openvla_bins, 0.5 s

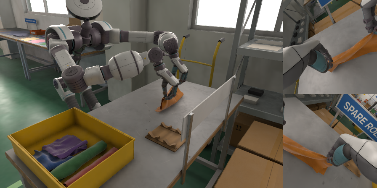R 152 12 1194, -13 87 48, 85 35 -39, 0, tips 20 48 153, 27 65 155, 6 62 154. L 235 -78 1384, -19 84 51, -85 -40 34, 0, tips 22 -52 151, 29 -69 154, 6 -65 152. Base. Camera 1465, 1 -91 -42

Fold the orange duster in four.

128 129 128 128 128 128 0 128 128 128 128 128 128 128 128 128 128 130 129 128 128 128 0 128 128 128 128 128 128 128 128 128 128 128 128
